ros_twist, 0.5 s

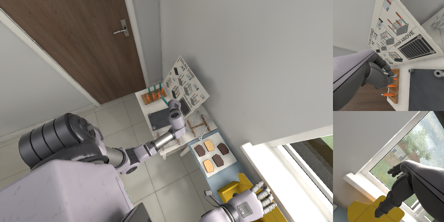R 427 -211 1128, 62 -24 -74, 75 -7 65, 96, tips 15 -12 123, 26 105 124, 5 106 125, -16 106 122, -40 102 103. L 444 352 952, -14 51 -85, -86 -48 -15, 0, tips 14 -38 124, 21 -54 125, 5 -45 63, -12 -43 56, -28 -40 50. Base. Head 55 65. Camera 195 50 1722, 24 35 -90, 82 -57 0

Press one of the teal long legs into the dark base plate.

right_twist: {linear: {x: 0.000, y: 0.000, z: 0.000}, angular: {x: 0.00, y: 0.00, z: 0.00}}
right_gripper: {position: 0.096}
right_thumb: {thumb_x: 0.000, thumb_y: 0.000, thumb_z: 0.000}
right_index: {index_x: 0.000, index_y: 0.000, index_z: 0.000}
right_middle: {middle_x: 0.000, middle_y: 0.000, middle_z: 0.000}
right_ring: {ring_x: 0.000, ring_y: 0.000, ring_z: 0.000}
right_little: {little_x: 0.000, little_y: 0.000, little_z: 0.000}
left_twist: {linear: {x: 0.000, y: 0.000, z: 0.002}, angular: {x: 0.00, y: 0.00, z: 0.00}}
left_gripper: {position: 0.000}
left_thumb: {thumb_x: -0.001, thumb_y: 0.010, thumb_z: 0.003}
left_index: {index_x: 0.000, index_y: -0.010, index_z: 0.004}
left_middle: {middle_x: 0.000, middle_y: 0.000, middle_z: 0.000}
left_ring: {ring_x: 0.000, ring_y: 0.000, ring_z: 0.000}
left_little: {little_x: 0.000, little_y: 0.000, little_z: 0.002}
cmd_vel: {linear: {x: 0.000, y: 0.000}, angular: {z: 0.000}}
head: {pan: 0.00, tilt: 0.00}
